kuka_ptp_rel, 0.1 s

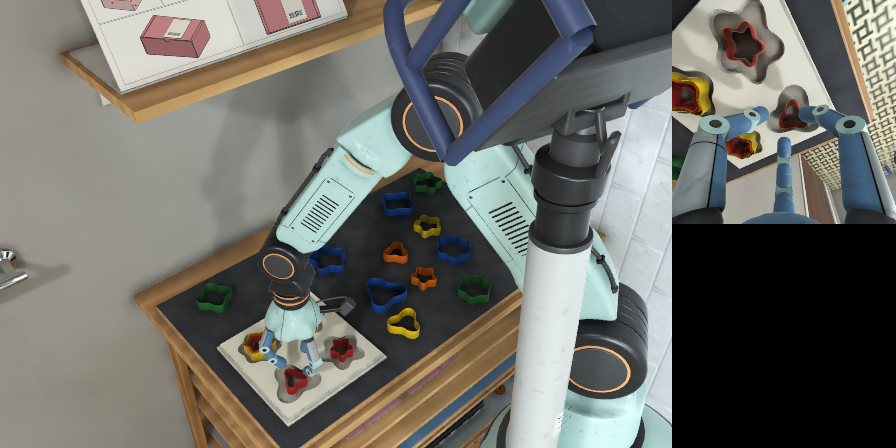R joints -29 28 115 -6 32 -84, 386 215 932, 1 -1 -100, -47 88 -2, 41, tips 0 -29 147, 25 14 147, -24 14 147. Torso joints 312. Base. Camera -254 628 1823, 62 -49 -62, -64 -77 -3

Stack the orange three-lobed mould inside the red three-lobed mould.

PTP_REL {A1 2.51, A2 -0.38, A3 0.31, A4 0.40, A5 -0.08, A6 -0.32}
GRIP(42.7)
